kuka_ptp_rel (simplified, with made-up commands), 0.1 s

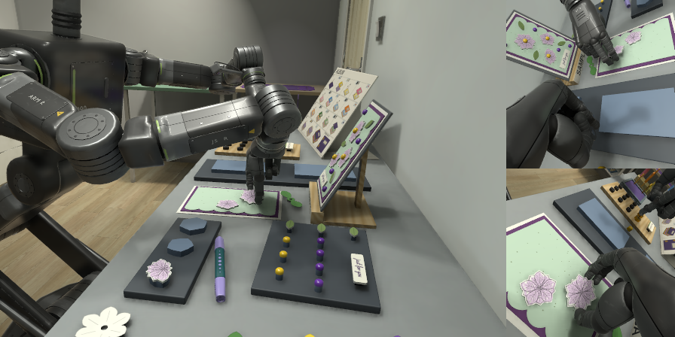R joints 82 18 -57 58 97 -95 -77, 572 -80 21, 0 0 -100, -41 91 0, 44, tips 15 18 124, 23 77 125, 7 77 125, -10 40 66, -22 39 59. L joints 86 48 -65 109 79 -70 10, 514 127 93, 0 0 -100, -66 75 -1, 0, tips 21 -44 80, 17 -48 124, 7 -44 74, -10 -40 66, -22 -39 60. Torso joints 180. Base. Camera 763 -785 325, -26 91 -32, 96 28 3

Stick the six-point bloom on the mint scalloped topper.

R: PTP_REL {A1 0.01, A2 -0.08, A3 -0.01, A4 -0.01, A5 -0.02, A6 0.03, A7 0.05}
R: GRIP(51.8)
R: SET_thumb({thumb_x -0.1, thumb_y -3.3, thumb_z 0.0})
R: SET_index({index_x 0.0, index_y 3.6, index_z 0.0})
R: SET_middle({middle_x 0.0, middle_y 3.7, middle_z 0.0})
